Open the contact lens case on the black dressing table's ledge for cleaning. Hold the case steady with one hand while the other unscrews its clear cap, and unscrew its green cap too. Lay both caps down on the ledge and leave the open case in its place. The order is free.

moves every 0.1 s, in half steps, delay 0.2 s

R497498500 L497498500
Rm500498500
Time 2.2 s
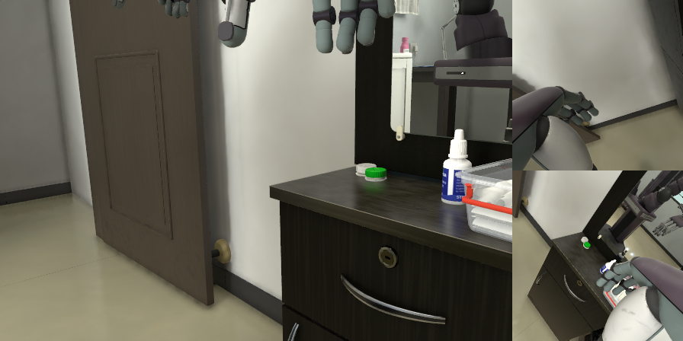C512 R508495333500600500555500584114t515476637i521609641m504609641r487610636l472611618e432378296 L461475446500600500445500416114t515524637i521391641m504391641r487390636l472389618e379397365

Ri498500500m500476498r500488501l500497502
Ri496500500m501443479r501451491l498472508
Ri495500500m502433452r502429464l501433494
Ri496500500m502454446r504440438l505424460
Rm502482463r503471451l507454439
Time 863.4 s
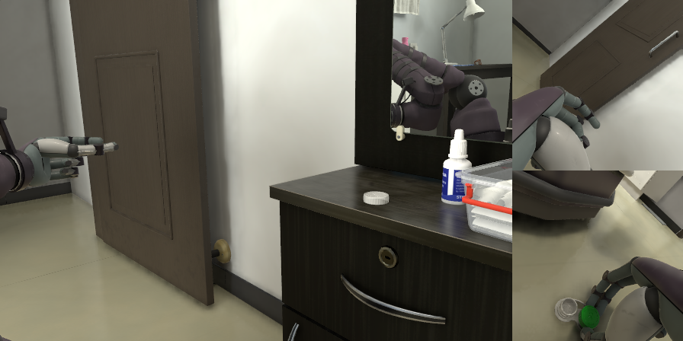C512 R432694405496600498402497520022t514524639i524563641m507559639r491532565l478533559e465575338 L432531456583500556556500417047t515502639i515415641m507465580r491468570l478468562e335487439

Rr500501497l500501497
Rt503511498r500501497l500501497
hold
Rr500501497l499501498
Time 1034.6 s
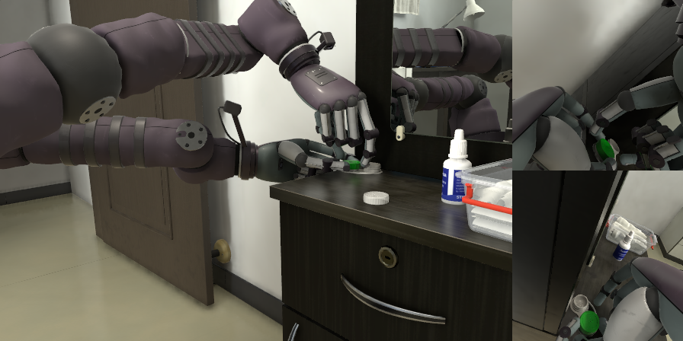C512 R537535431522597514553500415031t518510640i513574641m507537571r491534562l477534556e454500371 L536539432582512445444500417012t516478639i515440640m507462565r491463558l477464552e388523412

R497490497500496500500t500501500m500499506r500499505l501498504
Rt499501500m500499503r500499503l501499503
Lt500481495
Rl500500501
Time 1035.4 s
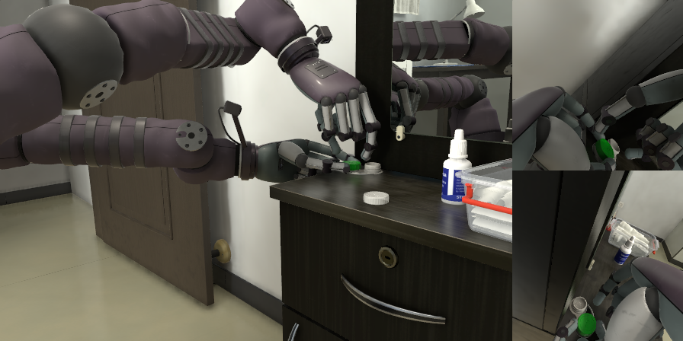C512 R537533431521597515557500418029t515510640i515574641m507535579r491532570l478532563e456496367 L536539432582512445444500417012t515478639i515440640m507462565r491463558l477464552e388523412

Re490494508
Re482486511
Re477484514
Re474486517
Re474492520
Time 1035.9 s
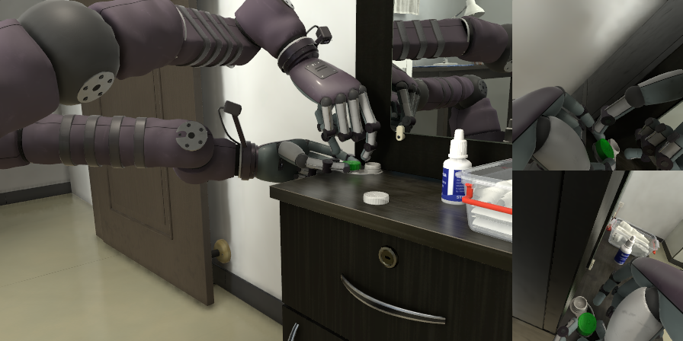C512 R537533431521597514557500418029t515510640i515574641m507535579r491532570l478532563e454494368 L536539432582512445444500417012t515478639i515440640m507462565r491463558l477464552e388523412

Re474496522
Re474500522
Re474504525
Re474508525
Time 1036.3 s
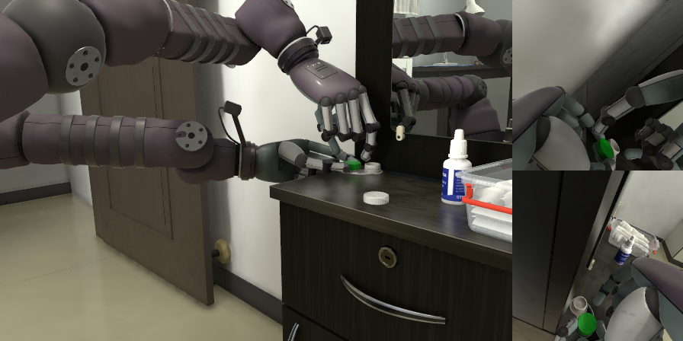C512 R537533431521597515557500418029t515510640i515574641m507535579r491532570l478532563e451493370 L536539432582512445444500417012t515478639i515440640m507462565r491463558l477464552e388523412

Re477514525
Re479518527
Re481524526
Re483526525
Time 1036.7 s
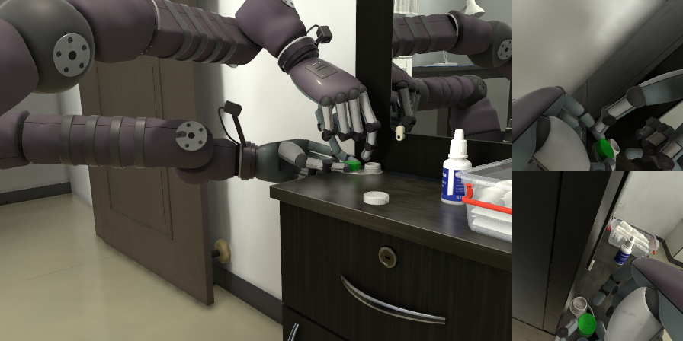C512 R537533431521597515557500418029t515510640i515574641m507535579r491532570l478532563e447493374 L536539432582512445444500417012t515478639i515440640m507462565r491463558l477464552e388523412

Re487532523
Re492536520
Re497542519
R497496497e505548515
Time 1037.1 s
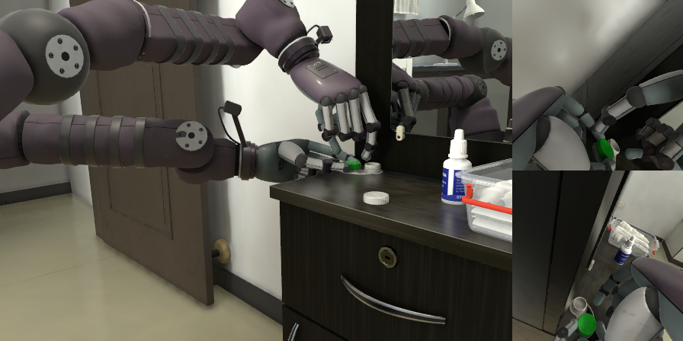C512 R537533431521597515557500418029t515510640i515574641m507535579r491532570l478532563e444496378 L536539432582512445444500417012t515478639i515440640m507462565r491463558l477464552e388523412

Re511554512
Re515556508
Re516550503
Lt503481495
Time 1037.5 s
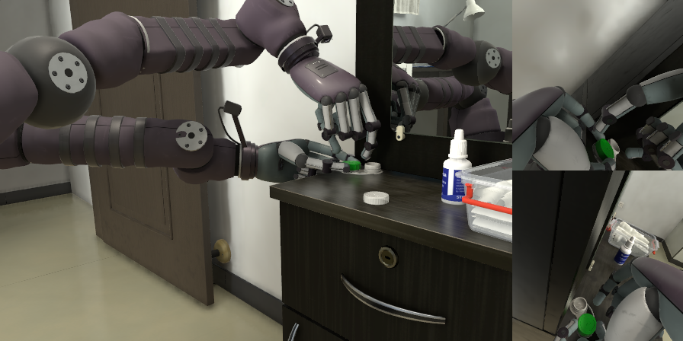C512 R537533431521597515557500418029t515510640i515574641m507535579r491532570l478532563e444502380 L536539432582512445444500417012t515478639i515440640m507462565r491463558l477464552e388523412

Re507528501
R497498497
hold
Re497512503 Lt501482496
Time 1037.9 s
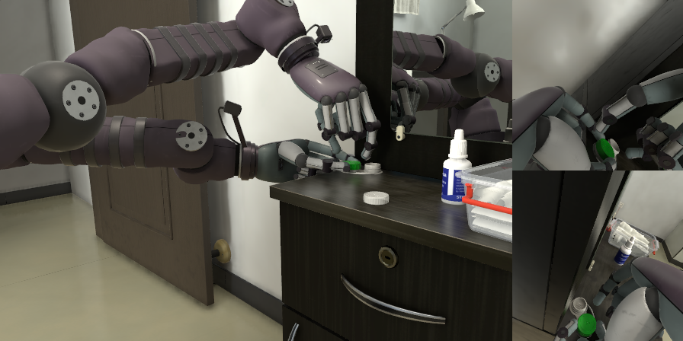C512 R537533431521597515557500418029t515510640i515574641m507535579r491532570l478532563e446509381 L536539432582512445444500417012t516478639i515439640m507462565r491463558l477464552e388523412

hold
Rt500504500i500494500
R497498497500502500500
R498502496500506500500i500494500e500484494 L497496500
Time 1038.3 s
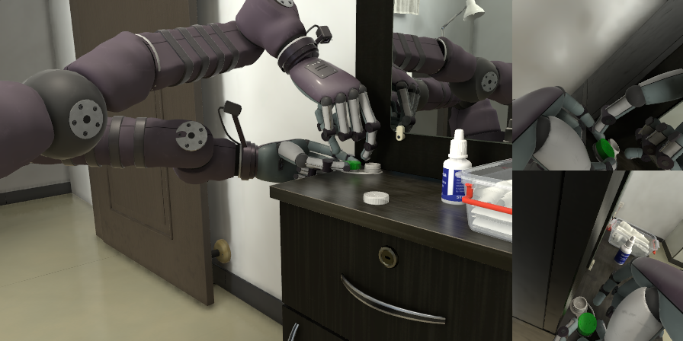C512 R537533431521597515557500418029t515511640i515574641m507535579r491532570l478532563e446511381 L536539432582512445444500417012t516478639i515440640m507462565r491463558l477464552e388523412

R500512492499508501500i500497500e507480493
R500516492497510503500t500503500e511480485 L497498500
R497508497500508500500t500504500e516478485 L497498500
R496494502503506497500i501495498r500500499l500500499e518478484 Lt500482495
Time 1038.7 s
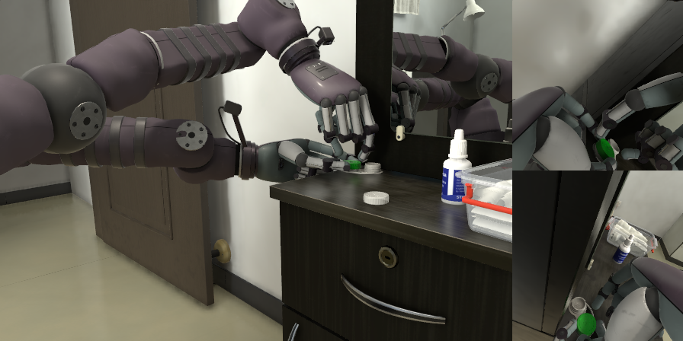C512 R537535430521597513554500416021t515515640i515566641m507535579r491532570l478532563e447509381 L536539432582512445444500417012t516478639i515440640m507462565r491463558l477464552e389523411

R496490504504506496500t500501500i500499500r500499500l500499500e517484481
R496492502i500501500r500500501e516486485 L497498500
R497500500r500500501l500500501e522482482
R499506499e519486482
